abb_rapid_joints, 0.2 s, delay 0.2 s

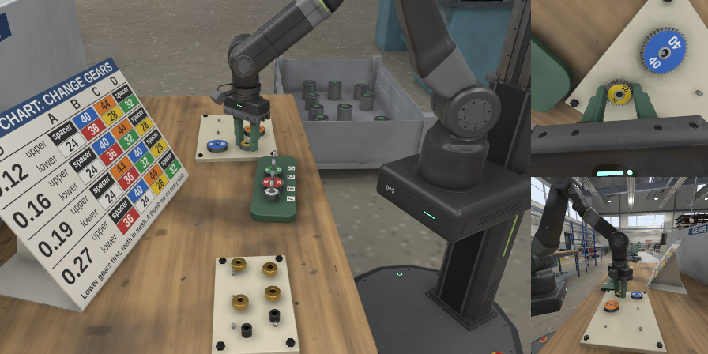R joints 29 40 89 0 51 130, 457 -294 26, 0 0 -100, 37 -93 0, 36. Torso joints 393. Camera 924 622 529, -43 -75 -50, -87 49 0
MoveAbsJ [28.9,40.1,88.6,-0.1,51.3,129.7], vmax, fine, tool0;
g_MoveTo 36.4;
Set_torso [392.8];

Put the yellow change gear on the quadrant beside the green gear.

MoveAbsJ [28.5,37.0,88.1,0.0,54.9,127.6], vmax, fine, tool0;
g_MoveTo 27.6;
